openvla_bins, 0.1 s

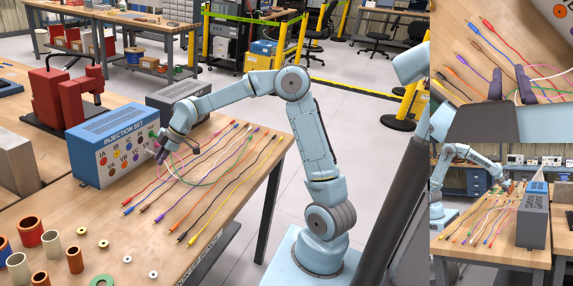R -181 58 1063, -52 82 24, -41 -48 77, 22. Camera 1596, 6 -87 -50

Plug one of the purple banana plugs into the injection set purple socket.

131 139 113 130 110 118 77
